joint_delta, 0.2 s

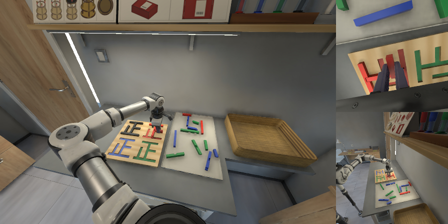R joints -60 99 95 101 82 84 56, 745 89 68, 0 0 -100, -99 11 0, 13. Torso joints 616. Base. Head 3 38. Camera 256 4 600, 79 4 -62, 5 -100 0

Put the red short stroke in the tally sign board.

R525491507439506498539487 B500500500
